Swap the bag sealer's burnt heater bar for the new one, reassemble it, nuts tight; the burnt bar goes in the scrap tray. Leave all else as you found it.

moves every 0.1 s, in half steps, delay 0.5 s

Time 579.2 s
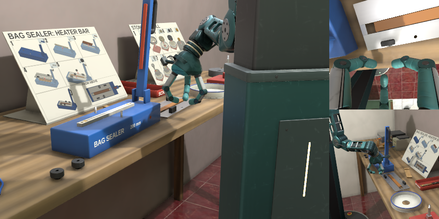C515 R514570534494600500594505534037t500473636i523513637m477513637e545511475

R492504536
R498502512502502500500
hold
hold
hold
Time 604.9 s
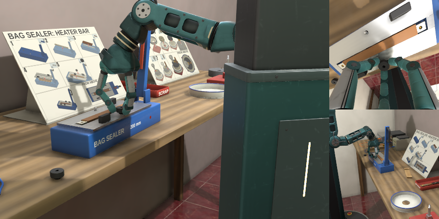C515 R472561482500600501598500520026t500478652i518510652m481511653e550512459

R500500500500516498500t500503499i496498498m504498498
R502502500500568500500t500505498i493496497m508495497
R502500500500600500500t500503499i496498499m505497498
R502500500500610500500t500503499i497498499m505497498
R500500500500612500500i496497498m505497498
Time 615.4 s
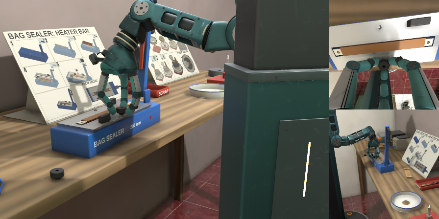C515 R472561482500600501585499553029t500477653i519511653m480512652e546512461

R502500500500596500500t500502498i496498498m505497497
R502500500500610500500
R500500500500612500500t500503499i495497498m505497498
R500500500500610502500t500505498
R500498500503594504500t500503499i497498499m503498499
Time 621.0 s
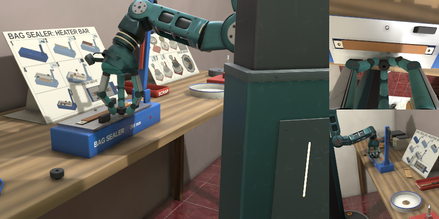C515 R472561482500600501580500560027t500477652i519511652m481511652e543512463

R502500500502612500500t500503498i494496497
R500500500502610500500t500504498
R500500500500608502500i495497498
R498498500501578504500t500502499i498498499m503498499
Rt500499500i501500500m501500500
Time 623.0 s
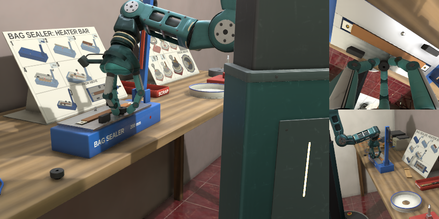C515 R471561482499600500553500585024t500480652i517510652m482511653e538512465

R500498498503542504500t500500499i499500500m501500500
R500500500500490502500t500498500i501500500m499500500
R500500500500440500500t500498500i501501500m499501500
R500500500502406498500t500498500i502501500m498501500
R498500500500392500500t500497500i502501500m497502500
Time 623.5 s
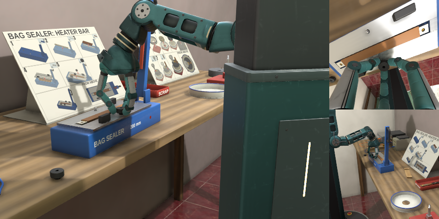C515 R472561482501600500600499506022t500480652i516509652m483510652e549512459

R498500500498390500500t500504500i501500500m503498500
R500500502500390500500t500504500
R500500502500406500500
R500500500498450500500t500501499i497498499m502499498
R500500502500504498500t500504498i493496497m506496496
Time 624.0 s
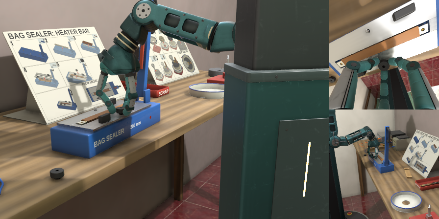C515 R472561482500600500599500516026t500478652i518510652m481511652e548512460

R500500502500560498500m507496496
R500500502500596498500t500503499i496498499m505497498
R500500500500610500500m505497498
R500500500502610502500t500504498i496498498m506496497
R502500500502608502500i495497498m507495497
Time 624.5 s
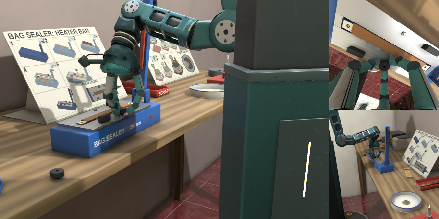C515 R471561481499600500547501588025t500480652i519511652m482510653e538512465

R500498500500594502500t500503499i497498499m505497498
R500498500500552502500t500501500i499500500m501499500
R500498500500502500500t500499500i501500500m499501500
R500500500500448498500t500498500i501501500m498501500
R500500500500410498500t500498500i502501500
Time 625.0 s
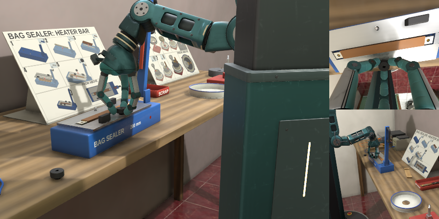C515 R471561482500600500592500538023t500480652i517510652m483510652e548512460

R500500500500392500500t500497500i503501500m498501500
R500500500498390500500t500499500i498499500m503498500
R498500500498388500500t500502500i497499499m503498499
R498500500498398500500t500506498i493496497m507496497
R500500500498438500500t500504500i498499500m500500501
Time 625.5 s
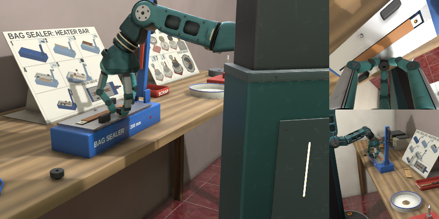C515 R472561482500600500600500495025t500479652i518510652m482511652e550512459

R500500500500478500500t500499500i500500501m501499500
Rt500502500i496498499m506497498
R500500500t500504498i493496496m509495495
Rt500502499i497498498m504498498
R500500500500504498500i496498498m504498498
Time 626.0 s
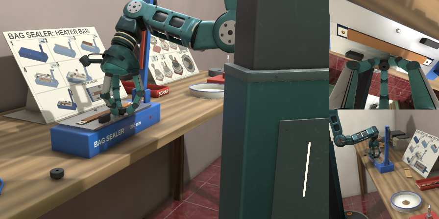C515 R472561482499600500554500584024t500479652i517510651m482510652e539512465

R500500500500516500500t500502499m505497498
R500500500500554500500
R500500500500590500500
R500500500500608500500
R500500500500610502500t500503499m506497497
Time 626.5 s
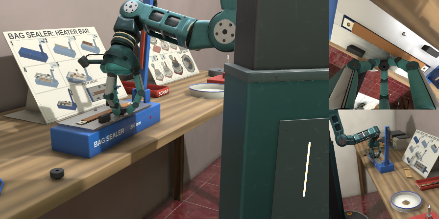C515 R472561482499600500546500589023t500480652i517510652m483510652e537511466

R500500500502610502500t500504499i495497498m507496497
R500498500500600502500t500503499i496498498m505497498
R498498500500560502500t500501500i499499500m502499500
R498500500500512500500t500499500i501500500m499500500
R500500500500458500500t500498500i501501500m499501500
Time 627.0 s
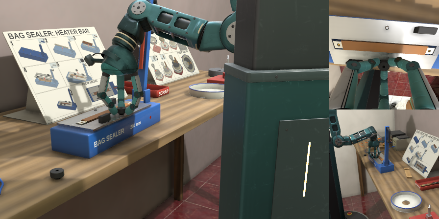C515 R472561482501600500586500551023t500480651i517510651m483510652e545512462

R500500500500416500500t500497500i502501500m498501500
R500500500500394500500t500497500i502501500m498501500
R500500500500390500500t500501501i499500501m502499500
R498500500500388500500t500503501i497498501m504498500
R498500500500394500500t500504500
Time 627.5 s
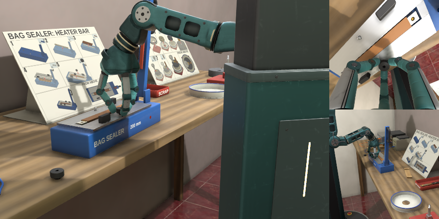C515 R472561482500600500599500489024t500480652i517510652m482510653e551512459

R500500500498432498500t500501499i498499499m502499499
R500500500498480498500t500503498i495497497m506497497
R500500502500538498500t500505497i492495495m509495495
R500500500500584500500t500503499i495497497m506497497
R500498500500608500500i496498498
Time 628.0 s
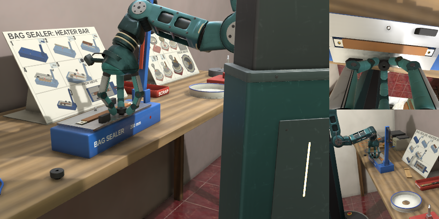C515 R472561482499600501571500570026t500478653i518510653m482510653e542512463

R502498500500612500500t500503499m506496497
R500500500500610500500t500504499i494497498m507496497
R500500500502604502500i495497498m506496497
R498498498502568502500t500501499i498499499m502499499
R498498498500524502500t500499500i501500500m499500500
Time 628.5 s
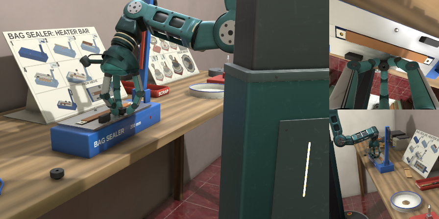C515 R471562482500600500571500570022t500480651i516509652m483510652e542512463

R500500500500468500500t500498500i501501500m499501500
R500500500500422500500t500497500i501501500m498501500
R500500500500398500500t500497500i502501500m498501500
R500500500500390500500t500500501i499500500m501499500
R498500502500388500500t500503501i497498500m504498500
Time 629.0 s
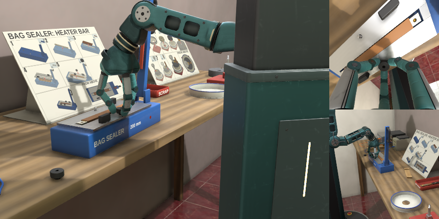C515 R472562482500600500600500492022t500480652i516509652m483510652e551512459

R498500502500390500500t500504500
R500500500498422500500t500501499i499499499m501499499
R500500500498470498500t500503498i495497497m505497497
R500500500500528498500t500504498i493496496m508496496
R500500500500578498500t500503499i495497498m505497498
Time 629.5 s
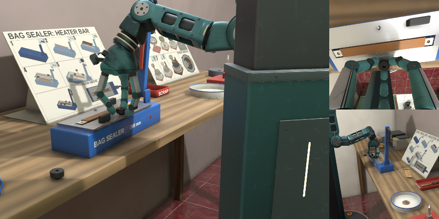C515 R472561482500600501586500551028t500477652i519511652m481511652e545512461

R502498500500604500500i497498499
R502498500500612500500t500503499i496498498m506496497
R500500500500610500500t500504499i495497498m507496497
R500500498502608502500t500504498
R498498498502578502500t500502499i497499499m503498499
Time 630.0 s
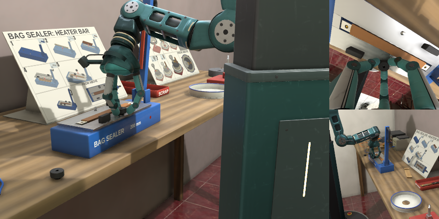C515 R471562482500600500555500584023t500480652i516509651m482510652e539512465

Rt500499500i501500500m499500500
R498500500500478500500t500498500
R500500500500430500500t500498500i501501500m498501500
R500500500500402500500t500497500i502501500m498501500
R500500500500392500500t500496500i503502500m497502500
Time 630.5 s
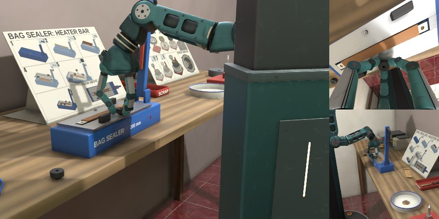C515 R472562482501600500600499502022t500480652i516509652m483510652e550512459

R498500502500388500500t500503501i501500500m504498500
R498500502498386500500t500503501
R500500500498414500500t500504500i501500500
R500500500498460498500i499499500m502499499
R500500502500516498500t500504498i495497498m506496497
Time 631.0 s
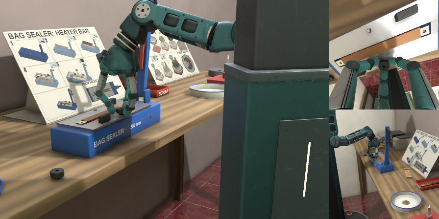C515 R472561482500600501596499529027t500477652i518511652m481511652e548512460

R500500502500570498500t500506497i491495496m509495495
R500500500500602500500t500505498i494496497m508495496
R500500500500610500500
R500498500502610502500
R500500500502608502500
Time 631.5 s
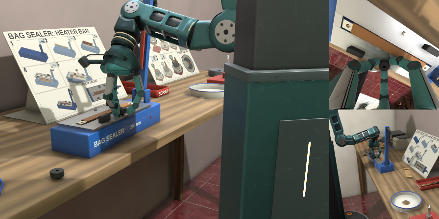C515 R471561482499600500547500588026t500479652i520511652m482510653e538511466

R498498500500586502500t500503499i497499499m504497498
Rt500501500i499500500m501500500
R500498500500490500500t500499500i501500500m499500500
R500500500500440500500t500498500i501501500m499501500
R500502500500406500500t500497500i502501500m498501500
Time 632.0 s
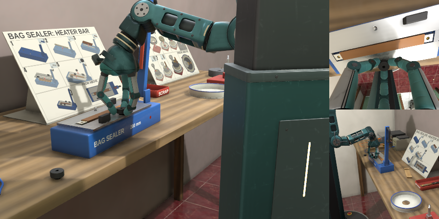C515 R472562482501600500597499525022t500480652i517510651m483510652e548512460

R500502500500392500500t500497500i502501500m498501500
R500500500500388500500t500504500i498499501m501500500
R500498502500388500500t500504500
R500498500498406500500t500504501m501500500
R500500500498450498500t500501499i499499499m503498499
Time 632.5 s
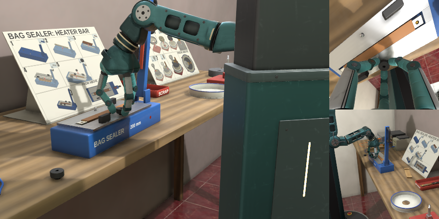C515 R472561482500600500600500506025t500479652i518510651m482511653e550512459

R500502500500504498500t500504498i495497497m507496497
R502500500500560498500t500505497i493496496m509495496
R502500500500596500500t500503498i497498498m506496497
R502500500500610500500
R500500500500612500500t500504498i496498498m506497497
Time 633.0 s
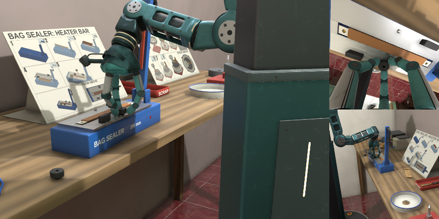C515 R471561482499600500552500585025t500480653i517510653m481511653e539512465

R500500500500610502500t500505498i495497498m506496497
R498498498502594502500t500503499i497498499m504498498
R498498498502552502500t500501500i499500500m501499500
R498498500500500502500t500499500i501500500m499500500
R500500500500448500500t500498500i501501500m499501500
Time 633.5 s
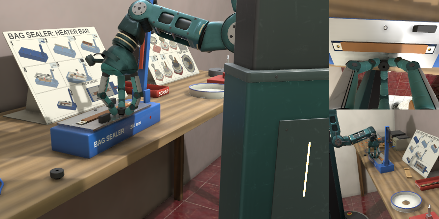C515 R472562482500600500588500548023t500480652i516510651m483510652e545512461

R500500500500412500500t500497500i502501500m498501500
R500500500500394500500t500497500i502501500m498501500
R500500502500388500500t500502501i498499501m503499501
R498500502500388500500m504498500
R498500500498398500500t500504500i497498500
